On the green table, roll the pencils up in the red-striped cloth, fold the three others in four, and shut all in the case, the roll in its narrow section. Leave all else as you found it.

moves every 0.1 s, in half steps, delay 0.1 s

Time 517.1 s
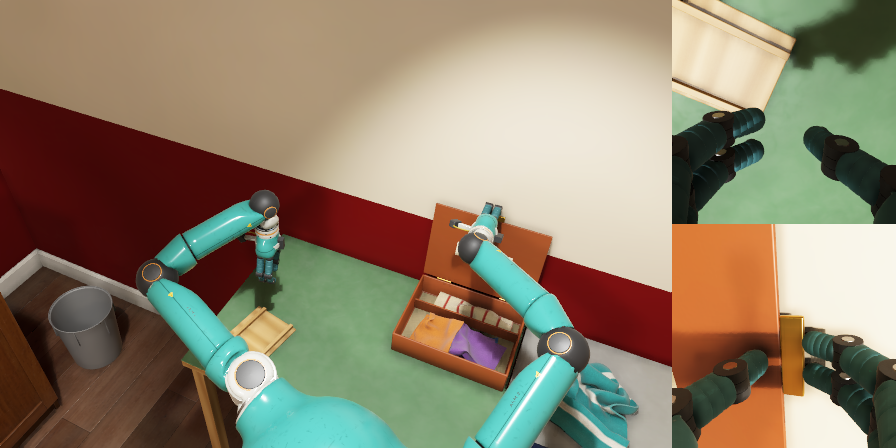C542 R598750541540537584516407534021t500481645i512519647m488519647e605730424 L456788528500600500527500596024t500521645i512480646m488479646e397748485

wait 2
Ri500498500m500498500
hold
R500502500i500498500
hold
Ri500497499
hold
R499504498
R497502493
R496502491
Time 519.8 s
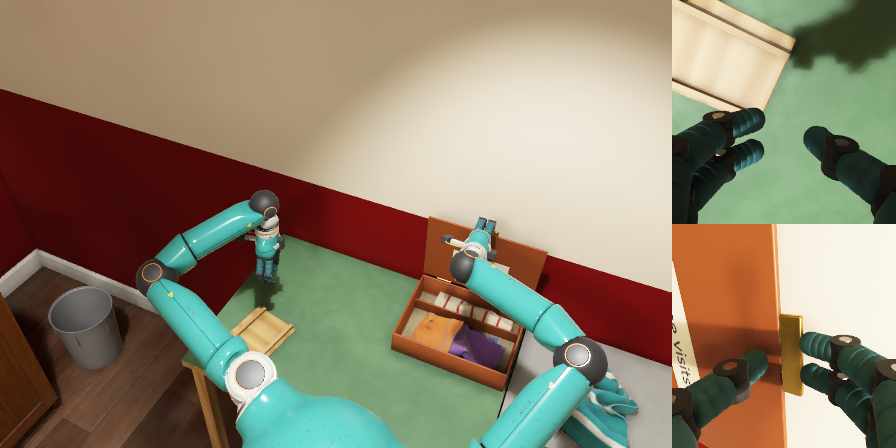C542 R591749526540537584515407534019t500481645i512518646m488518646e610728416 L456788528500600500527500596024t500521645i512480646m488479646e397748485

Rm500498499
hold
Ri500498500
Ri500499500m500499500
R502500500
R502496500
R502492500500500502500i500499500m500499500
R500490500498500501500m500501500
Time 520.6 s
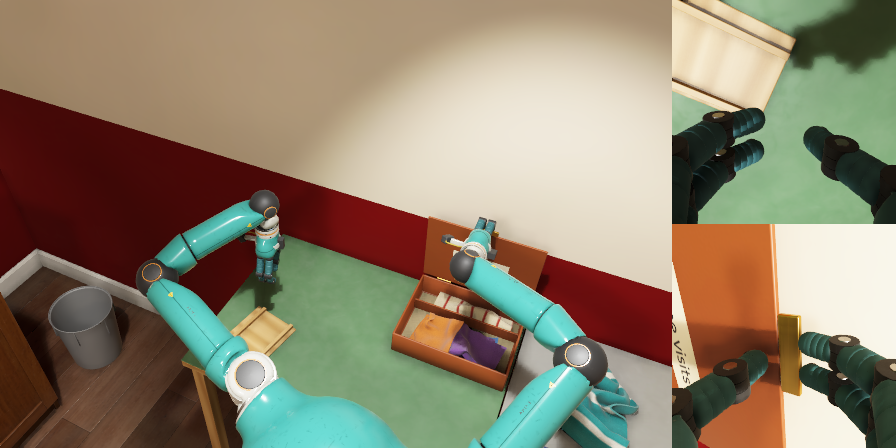C542 R592749526540538584516407534019t500481645i512517646m488517646e610728415 L456788528500600500527500596024t500521645i512480646m488479646e397748485

R497490495498500501500i500501500
R496492493498500501500i500502500
R495494488496500501500
R493496484495500503500
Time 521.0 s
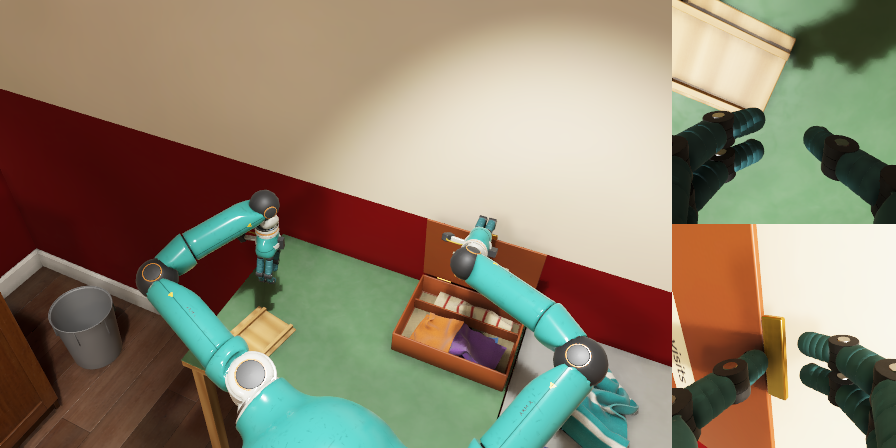C542 R591747525539540583517408536020t500481645i512518646m488518646e610726415 L456788528500600500527500596024t500521645i512480646m488479646e397748485

R491500479495500503500
R489504477e508504494
R489506477496500501500e511512496
R492508482
